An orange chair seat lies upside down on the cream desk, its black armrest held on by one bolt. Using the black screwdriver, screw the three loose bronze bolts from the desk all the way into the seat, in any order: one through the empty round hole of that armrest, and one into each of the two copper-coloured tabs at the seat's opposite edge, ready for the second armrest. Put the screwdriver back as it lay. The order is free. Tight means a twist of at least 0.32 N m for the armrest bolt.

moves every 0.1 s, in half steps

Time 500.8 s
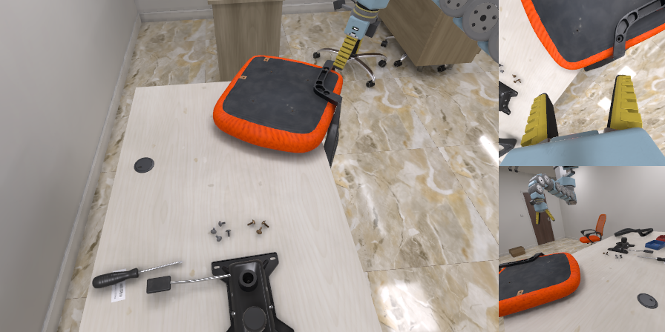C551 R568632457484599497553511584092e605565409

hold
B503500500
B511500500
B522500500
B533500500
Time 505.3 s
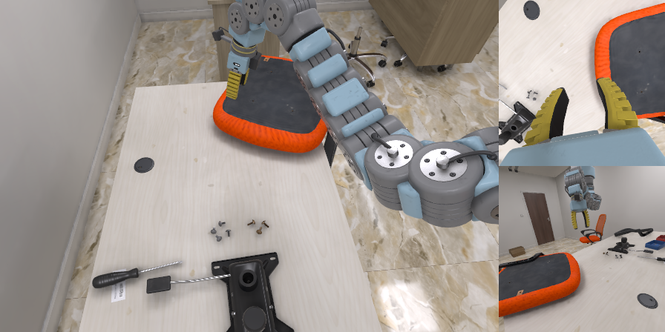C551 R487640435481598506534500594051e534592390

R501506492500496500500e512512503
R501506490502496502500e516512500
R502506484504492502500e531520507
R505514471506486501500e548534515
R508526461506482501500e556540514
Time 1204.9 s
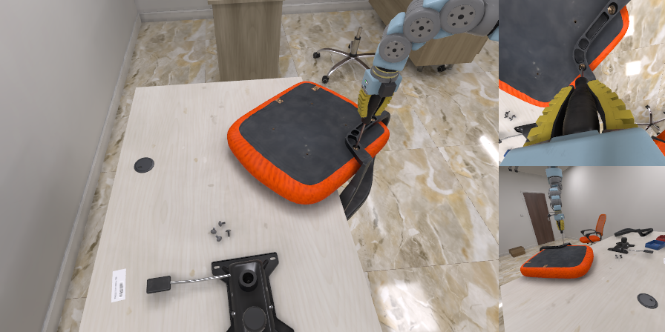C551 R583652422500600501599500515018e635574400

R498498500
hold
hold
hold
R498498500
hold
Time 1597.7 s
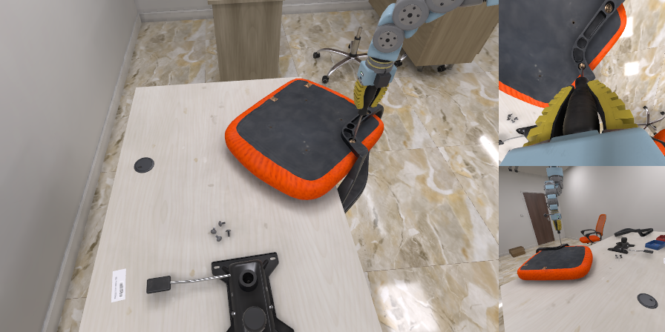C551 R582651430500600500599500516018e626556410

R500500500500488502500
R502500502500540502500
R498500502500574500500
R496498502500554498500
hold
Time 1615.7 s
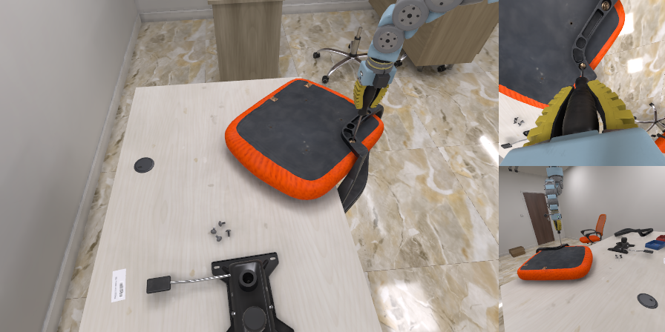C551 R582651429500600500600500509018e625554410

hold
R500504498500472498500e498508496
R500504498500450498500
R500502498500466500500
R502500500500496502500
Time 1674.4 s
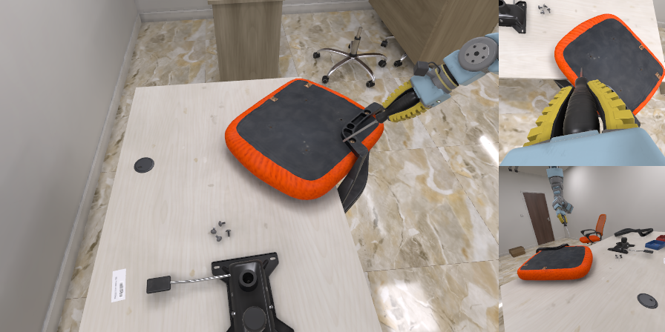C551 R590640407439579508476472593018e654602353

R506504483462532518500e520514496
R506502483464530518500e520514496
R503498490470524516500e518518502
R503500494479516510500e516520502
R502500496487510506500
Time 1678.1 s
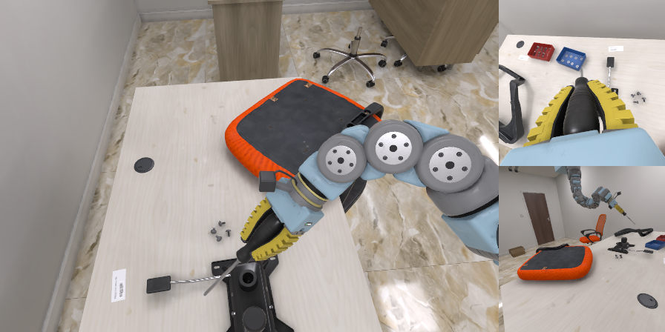C551 R498629307438571466451499587018e584596298

B513500513
hold
hold
hold
hold
hold
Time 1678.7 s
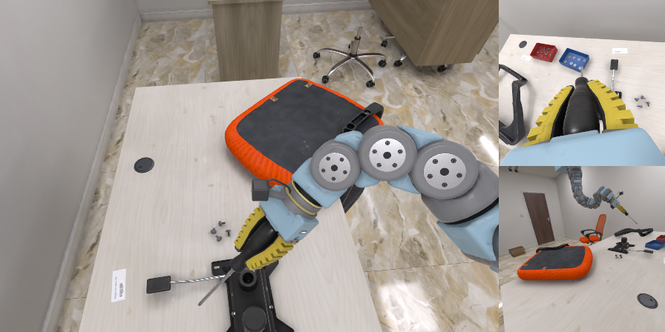C551 R496629305439571465450500587018e582596296

R523522503495504511500e542538501
R545546505491508523500e582566497
R561560509487510528500e602578498
R555556510487512530500e607582504
R559558509489510529500e609578504
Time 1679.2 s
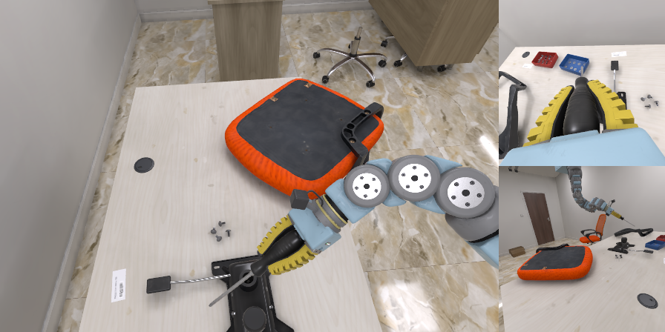C551 R507641307424555464456498590018e602613297

R561560509487510530500e604568496
R564564511486512532500
R565564509486512532500
R565562509487512528500
R571566508491514523500
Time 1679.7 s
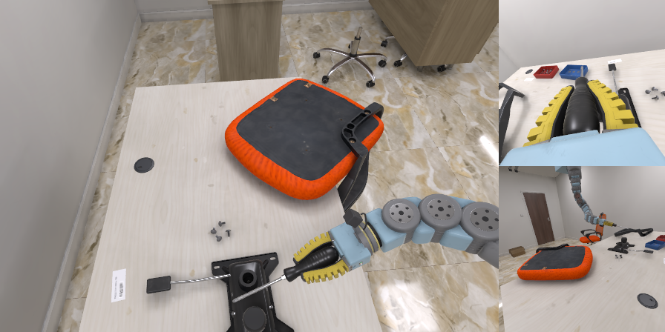C551 R523657309410528467465499594018e627630295

R576568509492516519500
R580572509495516513500
R576570511499514508500
R574568512499514506500
R575570507499514506500
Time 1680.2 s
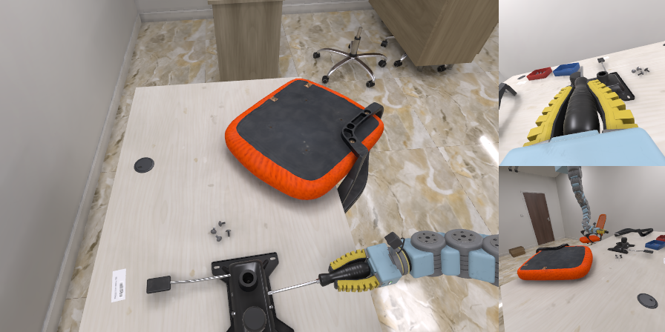C551 R546679312402511482482500598018e642639290

R571572508499512506500
R561572509498510504500
R541566507500506502500
R519564504500502500500
R504560502
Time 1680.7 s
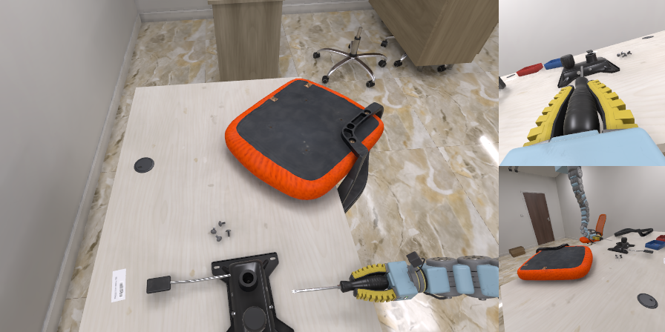C551 R561697313400506492492500600018e647647295

R498554502
R498534498
R496510500
hold
R498500498
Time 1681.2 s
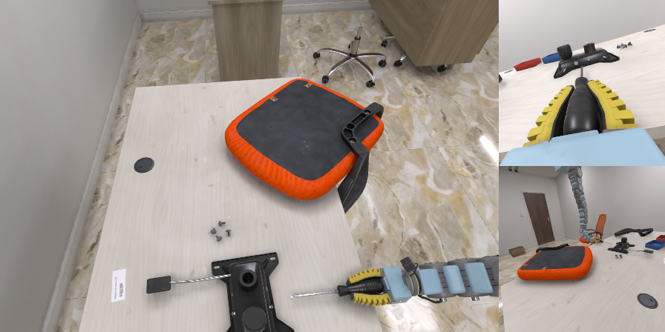C551 R561706313401506491491500600018e645650303

hold
hold
R496506500
R492514499
R492516501
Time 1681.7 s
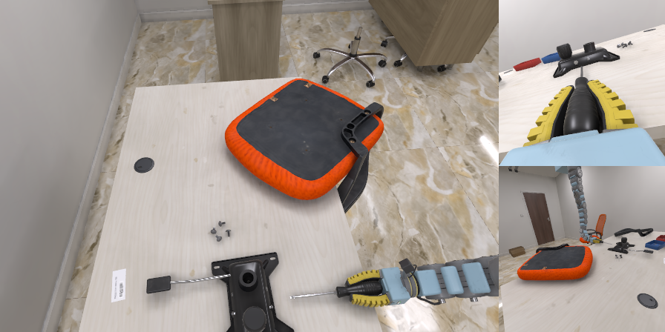C551 R561707313401506491491500600018e643651306

R496512502
hold
R500500498502500500540
R500500500502500500540
R500500500500500500539
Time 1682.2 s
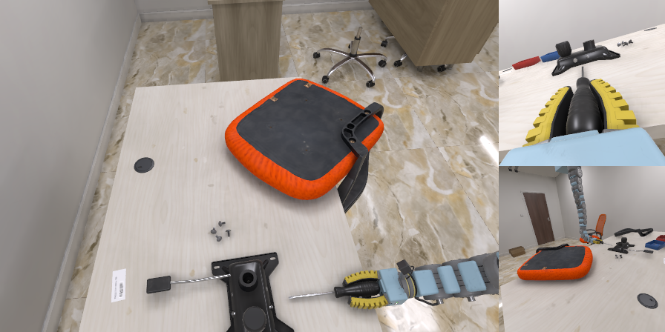C551 R560709313401506491491500600038e642652309

hold
R500500500
hold
hold
R502488500
R506470501
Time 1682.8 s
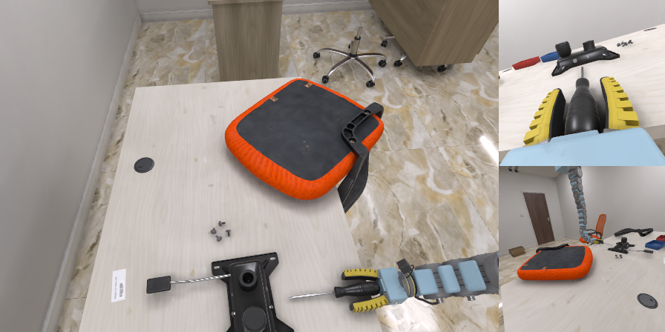C551 R560709314401506491491500600061e643651307

R509458495
R508450499
R508450499
R506454499
R504470498
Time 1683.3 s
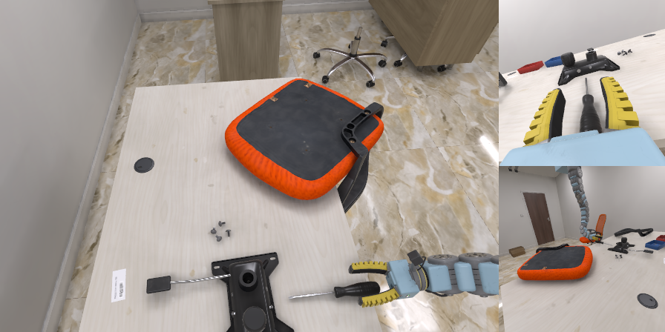C551 R562697314401507490490500600061e649646293

hold
R500498498
hold
R500496500
R500474500500500500500
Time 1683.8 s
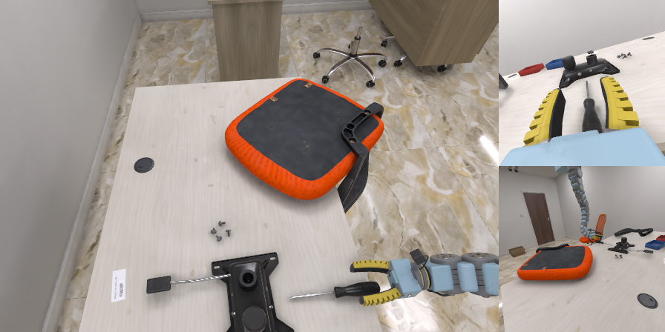C551 R562694314401506491491500600061e649645292

R500444498500500498505
R500446496502500486500
R500468498503500473500
R502482500502502468500
R502492502504502465500
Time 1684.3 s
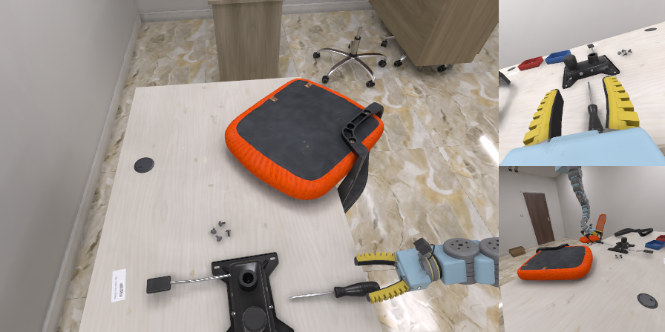C551 R563684313404525490489500599067e655635283

R502496502506502465500
R500498504504504467500
R502502502503504470500e467460474
R502500504505502469500e468458484
R502500504505502471500e473458491
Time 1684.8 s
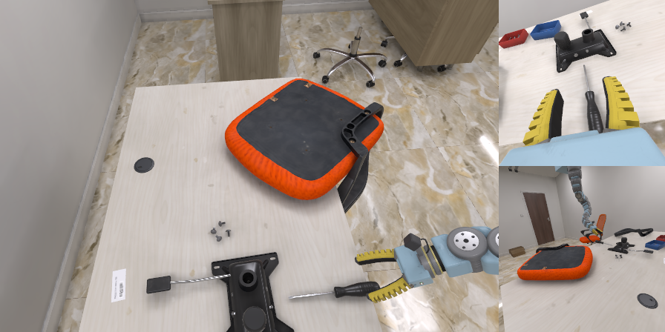C551 R563683313417555492490500600067e649624277

R502500504503502471500e475456497
R502502500503500471500e476460503
R504502504503500473500e472460501
R506502499503500471500e474462503
R504502498504500467500e468462504
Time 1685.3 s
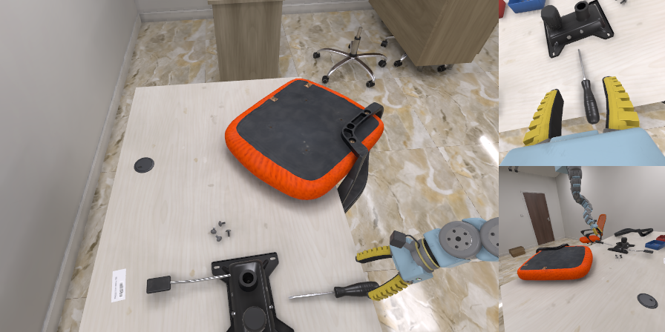C551 R565684314435576494491501600067e641613277

R504500502504500465500e464470506
R506500501504500461500e461482509
R508502499505500453500e457502515
R506502497504500447500e452522524
R506500503506500445500
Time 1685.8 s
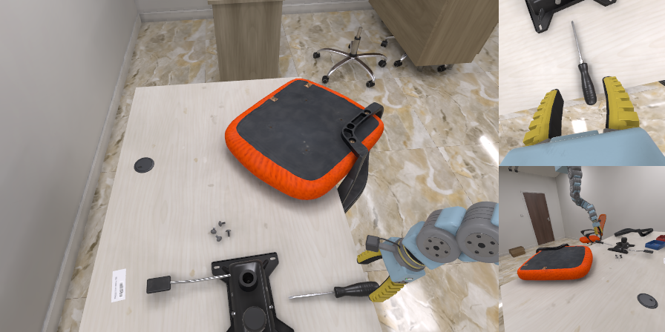C551 R566683313465594496491500600067e630611281

R509498507506500445500
R511498505504500443500e390494507
R511500507504500443500e377480502
R506496503504500445500e382478508
R506496503502500447500
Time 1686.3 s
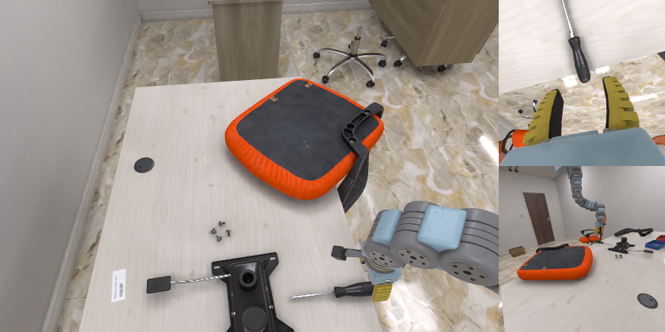C551 R568683314521598503491499600067e602608282

R504520504501500460500
R505548506501500472500
R512562503498500484500e469526532
R506560503e484510518
R504538500e493506511
